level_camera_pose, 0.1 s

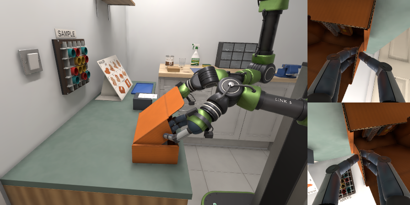R 56 300 693, -76 60 -23, 15 -17 -97, 0, tips 0 -6 144, 12 7 146, -12 8 146. L 54 300 461, -76 60 24, -17 17 -97, 0, tips 0 7 144, 12 -7 146, -12 -7 146. Base. Camera 1240, 1 38 93, 100 -3 0
R514575423424560477515483403000t500500500i500500500m500500500 L514575365424560524483517403000t500500500i500500500m500500500 B500500500

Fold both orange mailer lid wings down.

R514576423423560476516482403000t500519490i500482490m500481491 L514576365424560524483517403000t500482491i500517492m500518491
